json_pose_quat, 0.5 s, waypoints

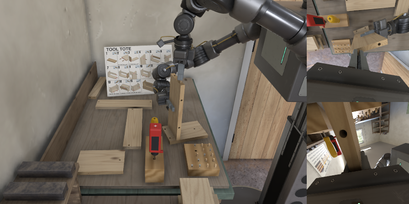R 482 -28 175, -32 95 0, -95 -32 0, 18. L 473 1 343, 0 0 -100, -24 -97 0, 6. Base. Camera 545 883 741, 3 -86 -51, -100 -5 1
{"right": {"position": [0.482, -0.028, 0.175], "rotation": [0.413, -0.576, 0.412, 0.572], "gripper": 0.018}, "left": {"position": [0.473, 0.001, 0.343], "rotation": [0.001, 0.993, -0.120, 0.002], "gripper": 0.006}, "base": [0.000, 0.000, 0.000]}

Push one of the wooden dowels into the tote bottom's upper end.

{"right": {"position": [0.483, -0.028, 0.175], "rotation": [0.410, -0.572, 0.417, 0.575], "gripper": 0.000}, "left": {"position": [0.473, 0.002, 0.342], "rotation": [0.001, 0.993, -0.120, 0.000], "gripper": 0.020}}
